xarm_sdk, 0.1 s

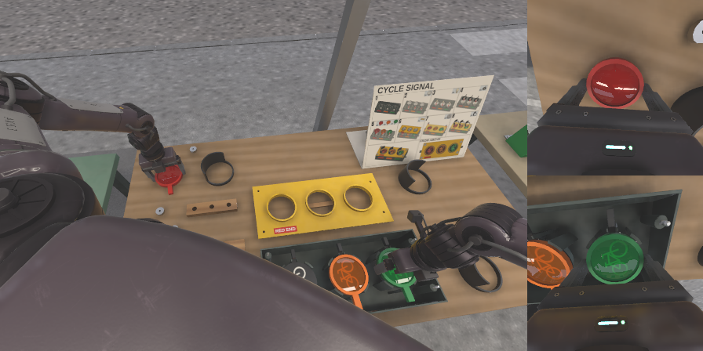R 389 -228 91, 0 -1 -100, 58 -81 0, 99. L 356 565 14, 0 0 -100, 70 -71 0, 99. Base. Camera 116 34 742, 47 25 -85, 47 -88 0
right.set_servo_cartesian([389.0, -228.0, 91.0, 179.7, 0.1, 35.5])
right.set_gripper_position(766)
left.set_servo_cartesian([356.2, 565.2, 13.8, 180.0, 0.1, 44.5])
left.set_gripper_position(766)
base.move(0.0, 0.0, 0.0)

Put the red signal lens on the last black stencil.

right.set_servo_cartesian([388.2, -227.9, 85.6, 179.7, 0.2, 35.5])
right.set_gripper_position(720)
left.set_servo_cartesian([356.2, 565.2, 13.7, 179.9, 0.2, 44.5])
left.set_gripper_position(720)
